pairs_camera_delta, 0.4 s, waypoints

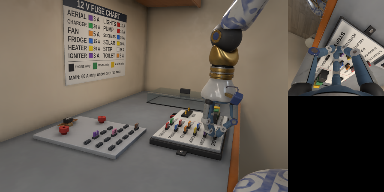R 193 99 583, -5 98 21, -91 -13 40, 0, tips 0 -10 144, 4 5 144, -5 4 143. Base. Camera 254, 5 -98 -21

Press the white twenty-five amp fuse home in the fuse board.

position x=+0 y=-4 z=-1 rotation rx=+0.1 ry=+0.0 rz=+0.1 grip=+45 thumb thumb_x=+0 thumb_y=+32 thumb_z=-25 index index_x=-35 index_y=-22 index_z=-41 middle middle_x=+35 middle_y=-22 middle_z=-40 | base forward=+0 left=+0 turn_left=+0.0
